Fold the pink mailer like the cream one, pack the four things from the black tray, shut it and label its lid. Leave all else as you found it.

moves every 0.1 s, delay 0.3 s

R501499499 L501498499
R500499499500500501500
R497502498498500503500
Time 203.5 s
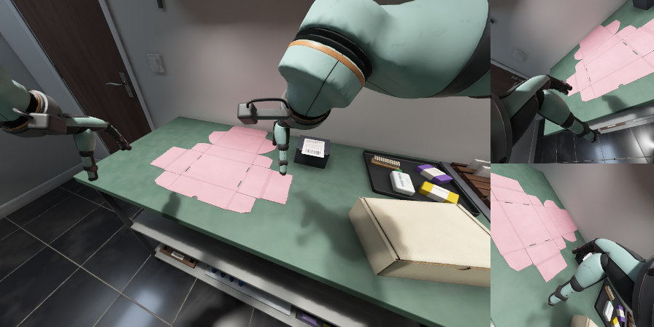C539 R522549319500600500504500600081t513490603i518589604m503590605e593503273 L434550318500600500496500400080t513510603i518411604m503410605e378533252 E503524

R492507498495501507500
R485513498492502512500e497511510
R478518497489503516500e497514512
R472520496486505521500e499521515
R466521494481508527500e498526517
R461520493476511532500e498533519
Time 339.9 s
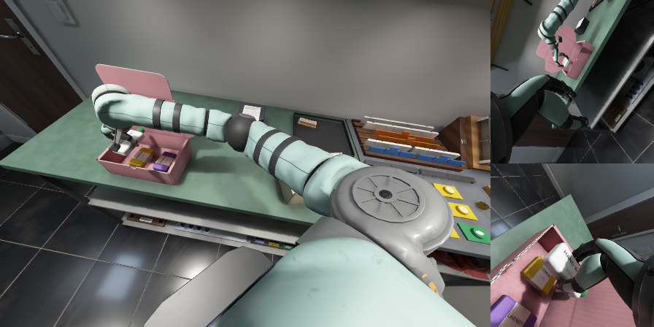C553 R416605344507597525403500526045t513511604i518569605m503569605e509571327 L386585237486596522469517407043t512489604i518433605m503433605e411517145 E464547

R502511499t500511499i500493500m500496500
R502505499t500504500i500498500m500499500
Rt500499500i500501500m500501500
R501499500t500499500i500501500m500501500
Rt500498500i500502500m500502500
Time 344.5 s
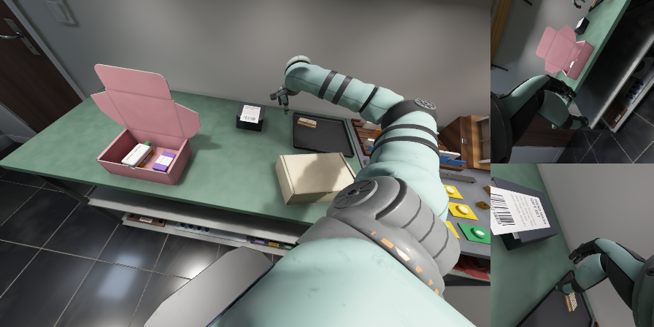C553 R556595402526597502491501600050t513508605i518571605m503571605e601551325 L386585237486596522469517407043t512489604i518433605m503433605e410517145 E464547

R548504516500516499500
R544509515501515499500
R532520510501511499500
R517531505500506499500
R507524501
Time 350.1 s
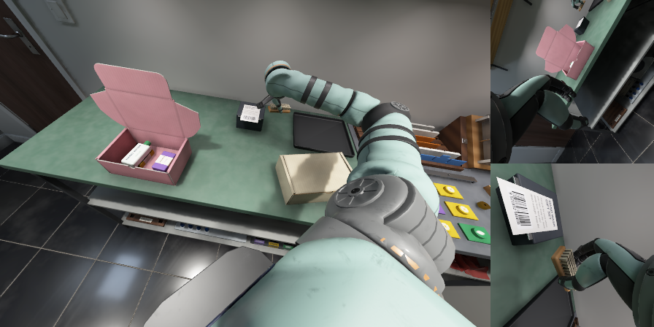C553 R540594393546588512475500597028t513519604i518560605m503558605e592557330 L386584237485596522469517407043t512489604i518433605m503433605e411517145 E464547

R458500463500485501500
R460499462499485501500
R462499460499485500500
R463499459499486500500
R464499459499486501500
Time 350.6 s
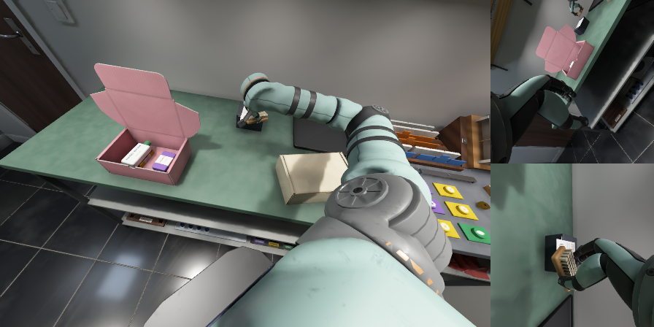C553 R519594376541588524451500587028t513519604i518560605m503558605e587561333 L386584237485596522469517407043t512489604i518433605m503433605e411517145 E464547

R464499458499486501500
R464499459500486500500
R462499461500486500500
R460499465499486501500e459514503
R456500474499486501500
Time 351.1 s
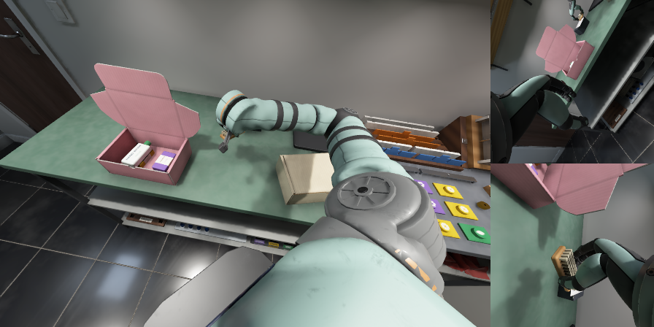C553 R498594354533588534429500570028t513519604i518560605m503558605e574567338 L386584237485596522469517407043t512489604i518433605m503433605e411517145 E464547

R452502482499486500500
R450502491500487500500
R449502499500488501500
R448503504500488501500
R449503506500488501500
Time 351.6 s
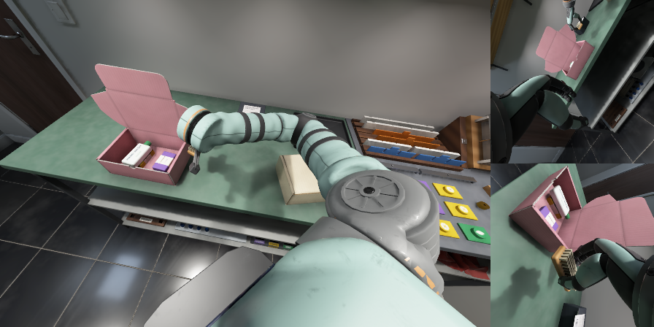C553 R473595339524588541413501549028t513519604i518560605m503558605e551574339 L386585237485596522469517407043t512489604i518433605m503433605e411517145 E464547

R449503507500489501500
R452502506500489502500
R472500504
R492499502
R501499502501499501500
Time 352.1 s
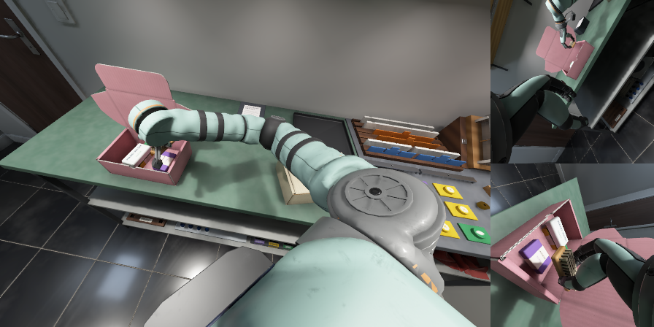C553 R441598342514588545404501527028t513519604i518560605m503558605e527575335 L386585237486596522469517407043t512489604i518433605m503433605e411517145 E464547

R503499501
hold
hold
hold
hold
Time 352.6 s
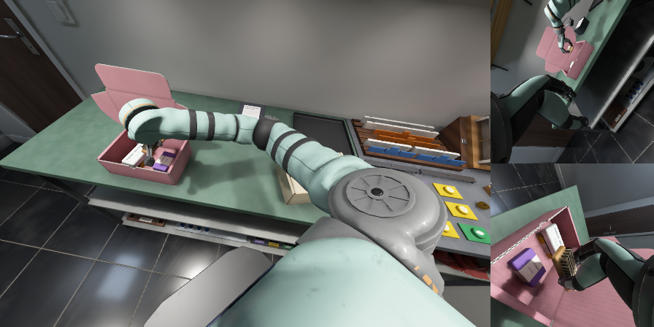C553 R438598342512588546403500525028t513519604i518560605m503558605e526575334 L386585237486596522469517407043t512489604i518433605m503433605e411517145 E464547

R503498501
hold
R502499500
hold
hold
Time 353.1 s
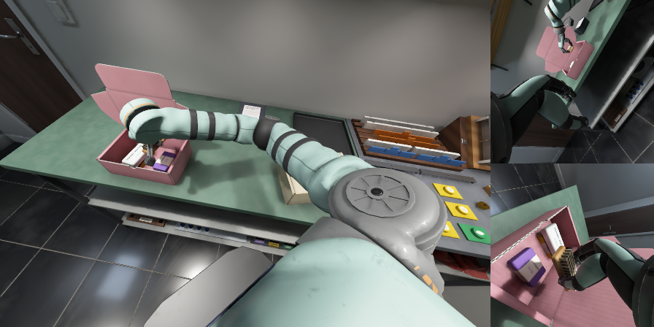C553 R439598343512588546403500525028t513519604i518560605m503558605e526575335 L386585237486596522469517407043t512489604i518433605m503433605e411517145 E464547

R501515500
R502533500
R502538500
R502536500
R501525499
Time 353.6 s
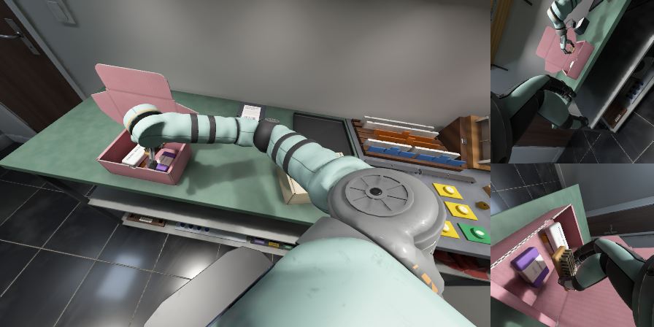C553 R439606343512588546403500525028t513519604i518560605m503558605e527578333 L386585237486596522469517407043t512489604i518433605m503433605e411517145 E464547

R501512499t501510498i500492498m500498499
R501504500t500503500i500497500m500499500
R502502500t500499500i500501500m500501500
Rt500499500i500501500
Rt500499500i500502500m500503501
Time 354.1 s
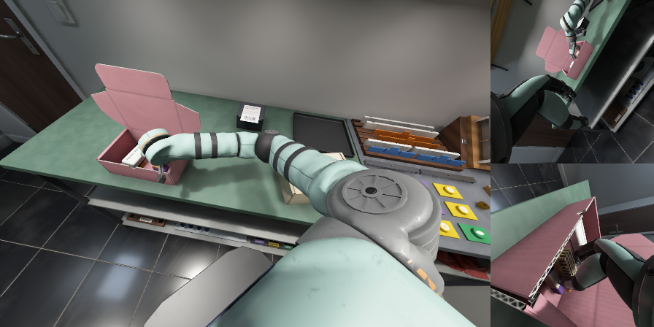C553 R439618343512588546403500525029t513518604i518560605m503558605e529584331 L386585237486596522469517407043t512489604i518433605m503433605e411517145 E464547

Rt500498500i500502500m500504501
Rt500494500i500505500m500508501
Ri500506500m501509500
Ri500506500m501505500
Rt500499500i500502500
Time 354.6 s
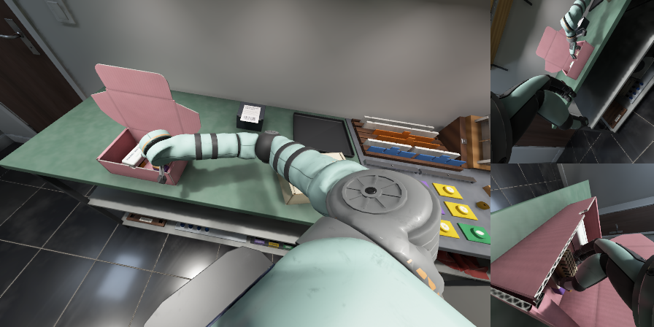C553 R439618343512588546403500525034t513516605i518562606m503562605e529584331 L386585237486596522469517407043t512489604i518433605m503433605e411517146 E464547

R501496500 L505496508501498499500t500499500i500501500m500501500
R501490500 L512490527502495496500e485504511
R501481500 L517486541503493493500t500497500
R501470500 L519484545504492492500t500495500i500503500m500501500
R504462499499501500500 L520485545504492492500t500499500i500501500
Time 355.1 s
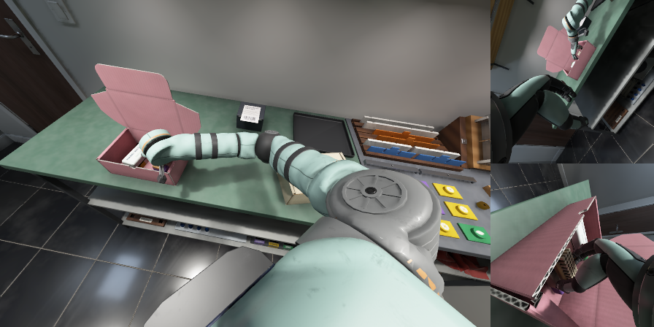C553 R439617343512588546403500525045t513511605i518568606m504568605e529584331 L388583242488597523473519406042t512488604i518433605m503433605e408517148 E464547

R509459498497502501500e501482509 L521485545504492492500t500496500i500503500m500502500
R517464497495504502500i500499500m500499500 L520484545504492492500t501500500i500501500m500501500
R527476496491506504500 L519483545505491493500t500496500i500503500m500502500
R533485496489507505500t500501500 L519483545505491493500t500499500i500502500m500502500
R535489496489508505500 L520484545504491492500t500498500i500502500
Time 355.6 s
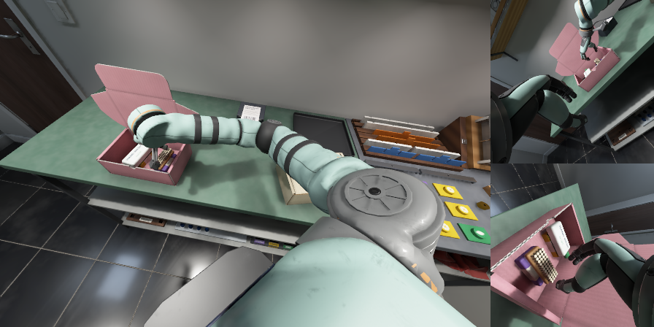C553 R443598342512590542404499528044t513511605i518568606m504568605e530576335 L399576267499596528491527404036t513484604i517436605m503435605e394525161 E464547

R535491495488509504500i500499500m500499500 L520484546504491492500t500497500i500503500m500502500
R535491495488508504500 L519484545505491493500t500499500i500501500m500501500
R536491496488508505500t500502500i500499500 L519484545505491493500t500497500i500503500m500502500
R538493499488508505500t500506499i500496499m500498499 L519485545504491493500t500501500i500501500m500501500
R540495503488506505500t500504500i500496500m500496500 L519485545504492493500t500497499i500503499m500502499
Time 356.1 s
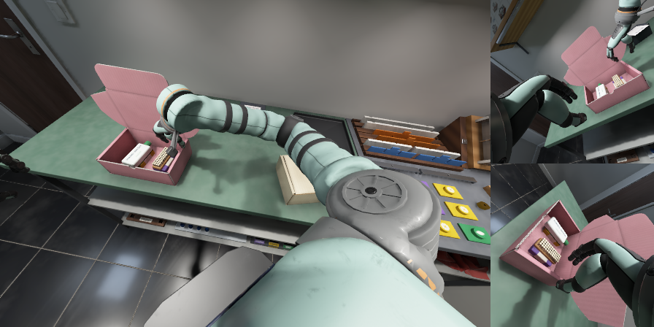C553 R460592338507598520409498542042t513512605i518567606m504567605e546575338 L409568293508593535512534407030t513481604i517440605m503438605e381540186 E464547

R542497507487505505500t500504500i500497500m500498500 L520485545504492493500t500499500i500501500m500502500
R543499512487504506500t500501500e550503488 L520485544504491492500i500501500m500501500
R541502516489502506500i500499500m500499500 L519484544504491492500t500498500i500502500e513501551
R539504519490501505500t500504500i500497500m500498500 L519485544504491493500t500498500m500503500
R538504520491500505500t500501500i500498500m500499500 L519485544504491493500t500497500m500502500
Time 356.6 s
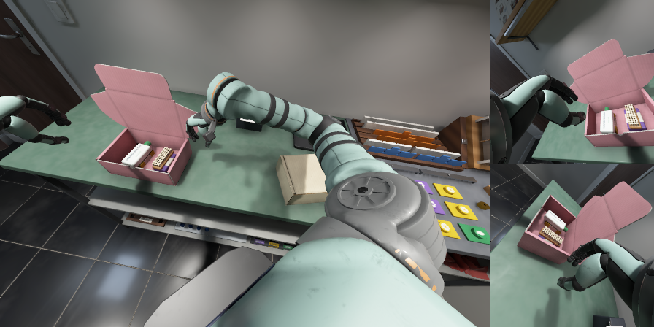C553 R482590341497600497415500552034t513517604i518563605m504564605e572574336 L419560318516589543532537413026t513480604i517442605m503440605e382545216 E464547

R530504516493500505500t500504500i500495500m500495500 L515489535503493494500t499500500
R515501508t500503500 L507494517t500499500i500501500
Rm500495500 Lt500497500i500502500m500501500
R498498497500500499500t500504499i500497499m500499500 Lt500499500i500499500
Rt500501500i500499500m500499500 Lt500501500m500501500
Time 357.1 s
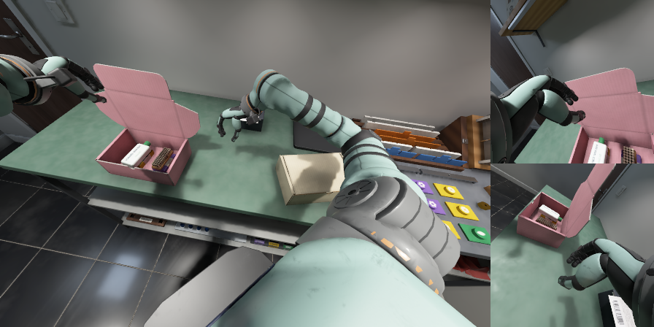C553 R498593349488598482415499552026t513520604i518558605m504559605e589575326 L427553338520585550547536419022t513478604i517444605m503442605e389545236 E464547

R500499499t500503500i500498500 Lm500501500
Rt500506499i500495499m500498499
Rt500499500i500501500m500499500
hold
R499499498 L500498498
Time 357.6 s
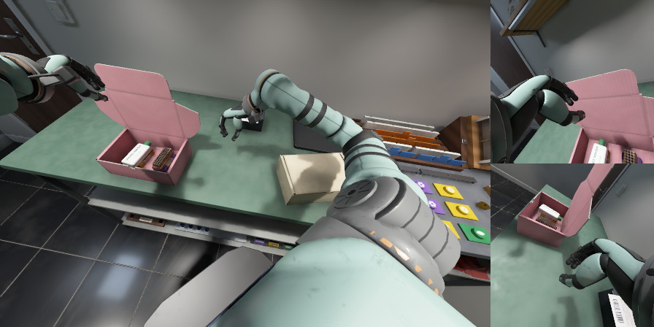C553 R498593349489598482415500552020t513524604i518555605m504557605e590575327 L427554338520584550547537420022t513477604i517443605m503443605e390545236 E464547

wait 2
R500498498
hold
R500493498e503484502 L501493498501500500500e502501501
R500484498e509460503 L501484497e505499501
R501476498e509449502 L500476497e507493501
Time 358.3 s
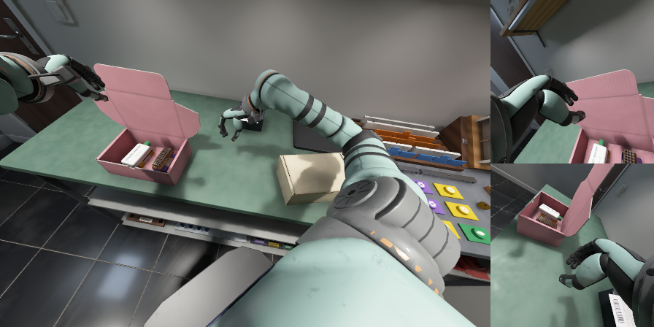C553 R498593349489598482415500552022t513522604i518556605m504556605e590575327 L427553338519584550547537420022t513478604i517443605m503443605e390545236 E464547

R501472498e506450501 L501473497e508490502
R500476498e503460500 L500476498e508490501
R500480499e501468499 L499480499e508490500
R499480500e500469499 L499481500e508489500
R499484500e500471499 L499485500e508492500
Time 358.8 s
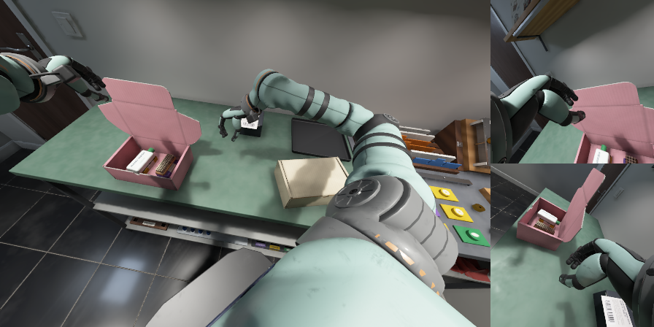C552 R496591351489598483415500552022t513522604i518556605m504556605e591562331 L425551340519584551547538420022t513478604i517443605m503443605e390549239 E464547

R500491499e500479499 Le507499500
Re499491500 L499499499
R500500498
R499499499
hold
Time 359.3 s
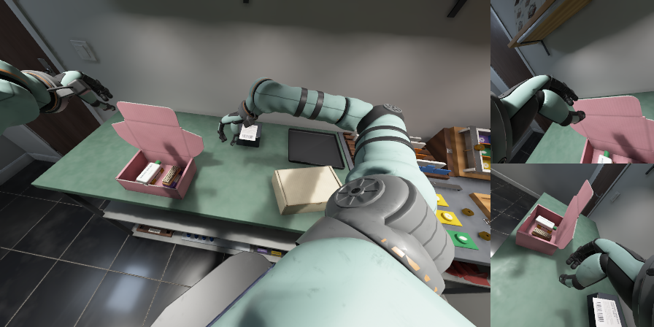C550 R493595356489598482415500552022t513522604i518556605m504556605e589558334 L422556344519584551547537420022t513478604i517443605m503443605e391557243 E464547

hold
E511500
E535500
E563500
E580500
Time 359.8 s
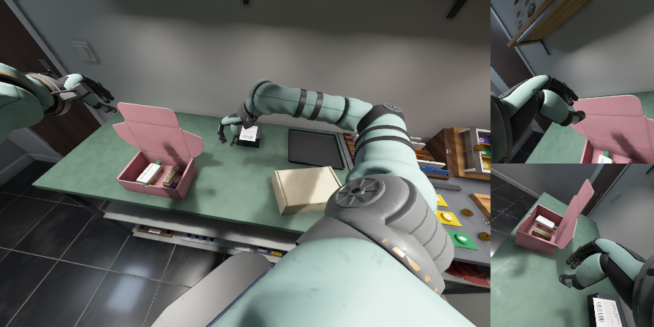C550 R493596356489598482415500552022t513522604i518556605m504556605e589558334 L422556344519584551547537420022t513478604i517443605m503443605e392558242 E464547

E576500
E551500
hold
hold
hold
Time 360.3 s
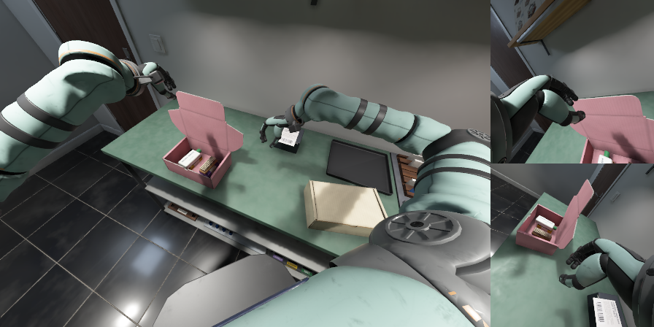C551 R535595353484598487437500577022t513522604i518556605m504556605e618557300 L464556366535584541518538409022t513478604i517443605m503443605e402557280 E483547

hold
hold
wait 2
B501505495
B504513486
B507522477
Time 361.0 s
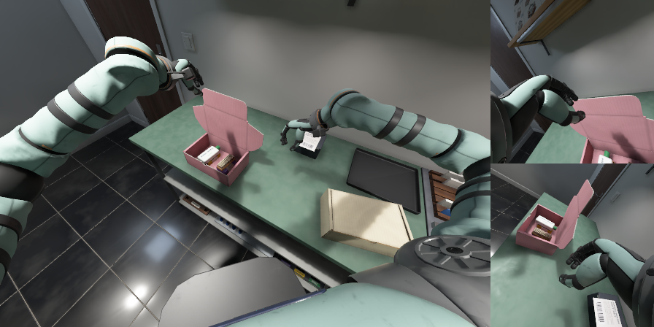C551 R542595351483598488441500581022t513522604i518556605m504556605e622557293 L472556368537584539512538408022t513478604i517443605m503443605e405557285 E486547

B510531468
B512539460
B515546452
B517552446
B519557441
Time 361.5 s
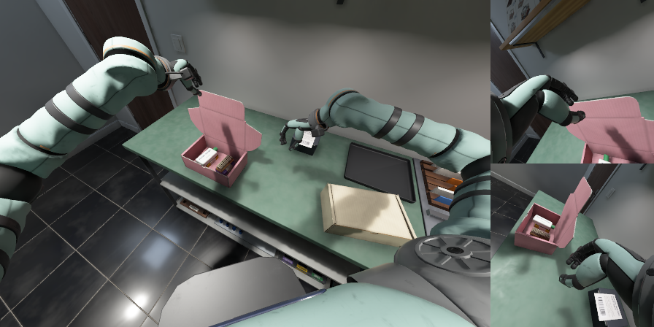C551 R540595351483598488441500581022t513522604i518556605m504556605e621558294 L471556368537584539513538408022t513478604i517443605m503443605e403558285 E486547

B520560437
B521562435
B522563434
B522563434
B521561436
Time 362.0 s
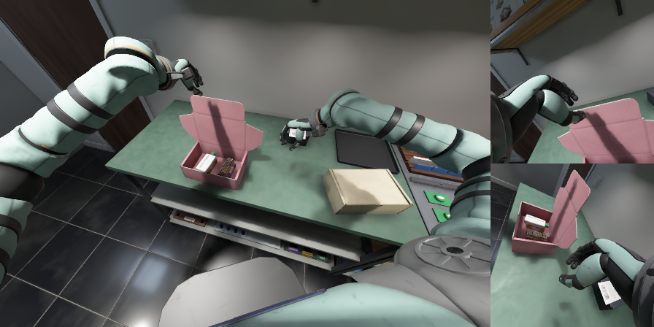C551 R541595351483598488441500581022t513522604i518556605m504556605e623558297 L472556368537584539513538408022t513478604i517443605m503443605e407558283 E486547

B520558440
B518554444
B516548450
B513541457
B510533465
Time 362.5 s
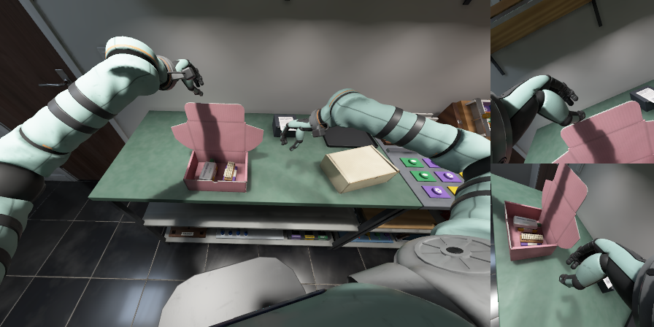C551 R542595351483598488441500581022t513522604i518556605m504556605e625558296 L472556368538584539513538408022t513478604i517443605m503443605e408557284 E486547

B508526473
B505517483
B502507492
hold
hold
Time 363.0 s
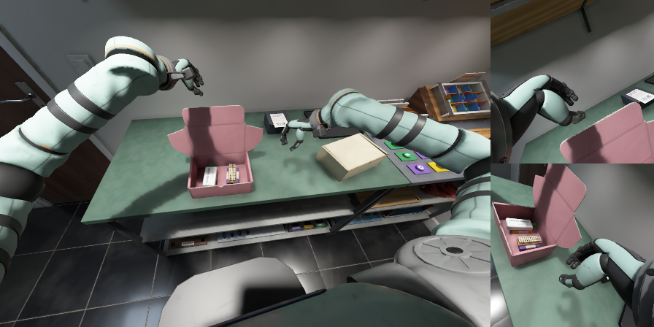C551 R542595351483598488441500581022t513522604i518556605m504556605e624557294 L472556368538584539513538408022t513478604i517443605m503443605e407557285 E486547

hold
hold
hold
hold
hold
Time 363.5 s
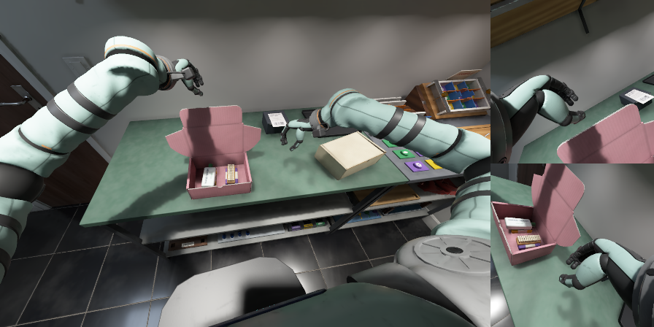C551 R541595351483598488441500581022t513522604i518556605m504556605e621557293 L472556368537584539512538408022t513478604i517443605m503443605e404557285 E486547

hold
R500500504499505506500 L497516499
R500501510498510512500 L493533500
R499502511498511513500 L494536500
R498502511498511514500 L497532499t500498500i500502500m500503500
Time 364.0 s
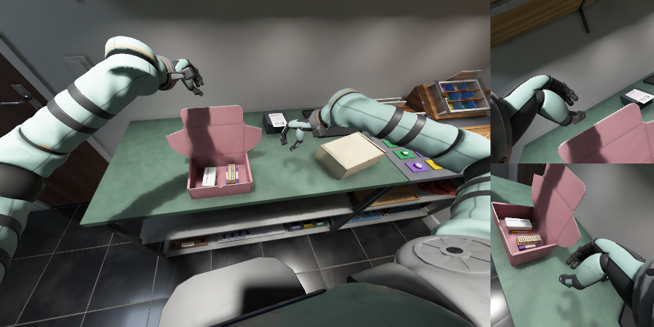C551 R541595352479597488444498583022t513522604i518556605m504556605e622558293 L471559368537584539512538408022t513478604i517443605m503443605e404560285 E486547

R498502511497511514500 L498522498t500496500i500504500m500505500
R499502511497511514500 L499512498m500505500
R499502511498511514500 L500504498t500496500i500504500m500505500
R499503511498512513500 Lt500497500i500504500m500505500
R499503510498512513500 Lt500497500i500504500m500505500
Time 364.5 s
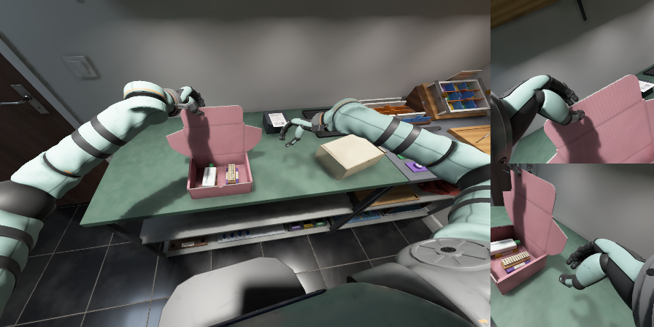C551 R540597358455588489462492592022t513522604i518557605m504556605e623563291 L470574368537584539512538408016t513475604i517446605m503447605e403569281 E486547

R499502509498510513500 Lt500497500i500504500m500505500
R498501505499506508500 Lt500496500i500504500m500505500
Li500504500m500505500
Lt500496500i500505500
Lt499499500i500505500m500501499
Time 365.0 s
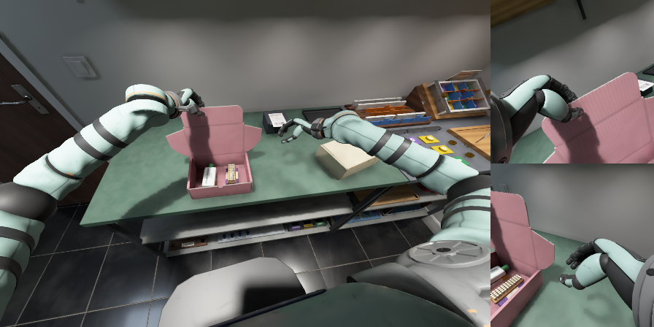C551 R539599365432574497484489598022t513522604i518557605m504556605e622571288 L470575368537584539512538408004t513470604i517452605m503455605e403570281 E486547

Lt500496499i500502499m500502499
Lt501487495i500507496m501505497
R499498499 L499499498t502479490i499512493m501508496
R498497499 L498499498t502477489i499514493m501508495
Lt502479490m500509495
